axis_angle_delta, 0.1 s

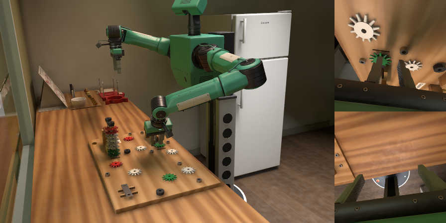R 492 -86 311, 0 0 -100, 0 -100 0, 110. L 433 441 61, -3 -46 -89, 100 -3 -2, 31. Base. Camera 768 1620 580, -30 -91 -30, -95 32 -4

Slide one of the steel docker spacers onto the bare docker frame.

right position: 0.2 0.0 -0.1; rotation: -0.58 0.81 -0.05 0.1
left position: 2.6 0.7 0.5; rotation: 0.09 0.02 -1.00 5.0
base: 0.0 0.0 0.0
